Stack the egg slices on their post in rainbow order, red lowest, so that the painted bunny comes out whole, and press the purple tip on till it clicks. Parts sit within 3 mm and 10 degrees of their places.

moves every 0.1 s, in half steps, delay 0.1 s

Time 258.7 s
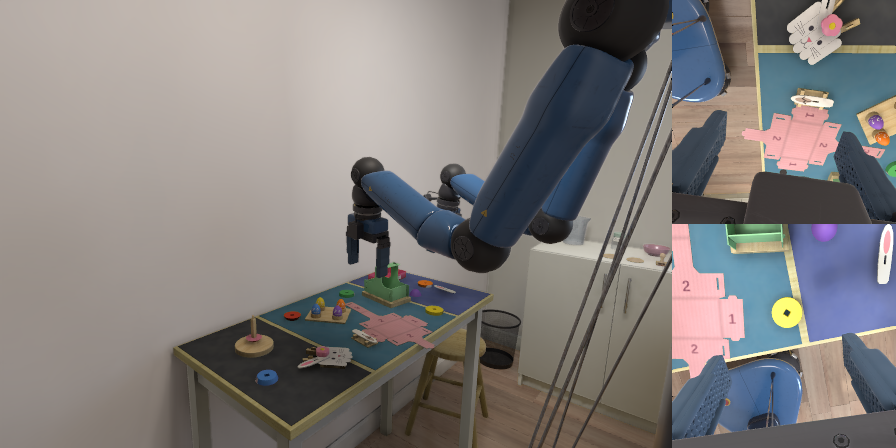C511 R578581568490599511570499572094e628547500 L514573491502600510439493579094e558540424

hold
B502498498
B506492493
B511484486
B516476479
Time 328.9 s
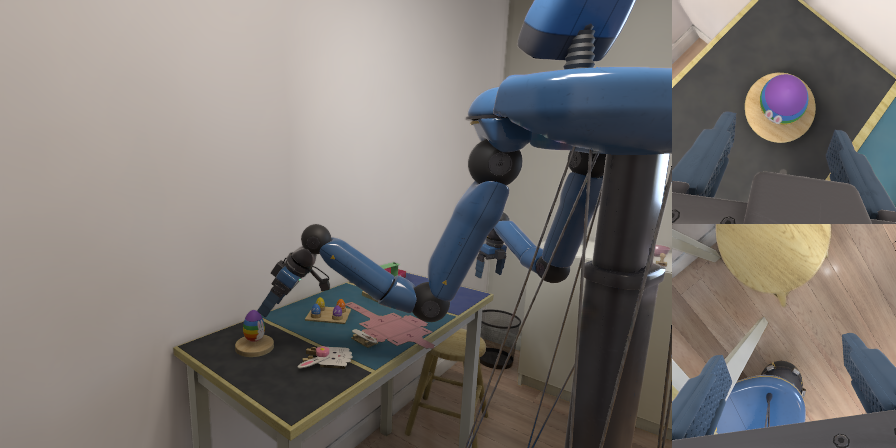C511 R650630651495599514592499539094e670596568 L451605508445582513522500598080e553594490

L502500499
hold
hold
hold
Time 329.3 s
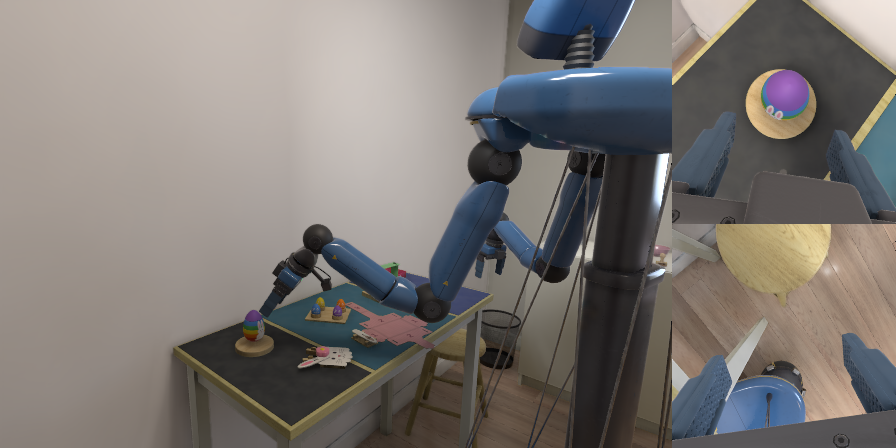C511 R650630651495599514592499539094e670596568 L452605508445582512522500598080e554594490

hold
hold
hold
hold
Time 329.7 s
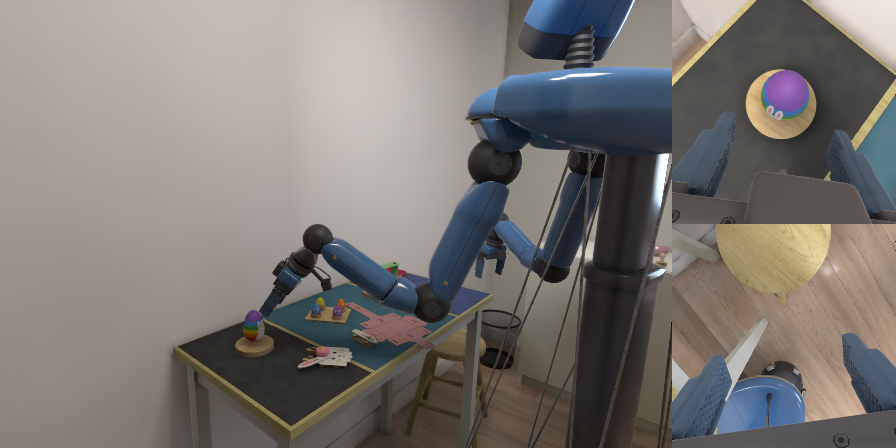C511 R650630651495599514592499539094e670596568 L452605508445582512522500598080e554594490

hold
hold
hold
hold
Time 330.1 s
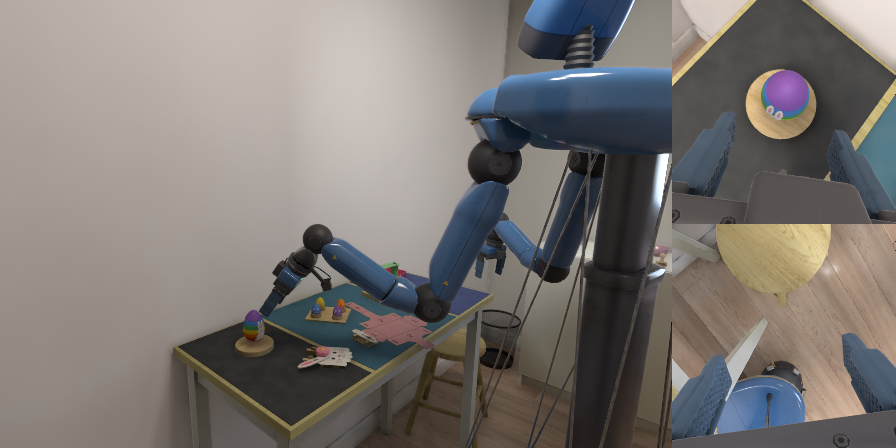C511 R650630651495599514592499539094e670596568 L452605508445582512522500598080e554594490

done
